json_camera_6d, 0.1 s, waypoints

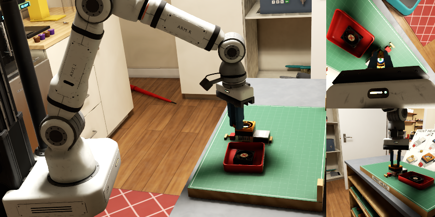R 208 42 1274, 12 90 41, -50 -30 81, 18. Camera 685, -12 -90 -42
{"arm": {"position": [0.208, 0.042, 1.274], "rotation": [-0.858, 0.306, -0.413, -0.499, -0.304, 0.811], "gripper": 0.018}}

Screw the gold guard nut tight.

{"arm": {"position": [0.208, 0.041, 1.274], "rotation": [-0.987, 0.154, -0.040, -0.099, -0.398, 0.912], "gripper": 0.026}}
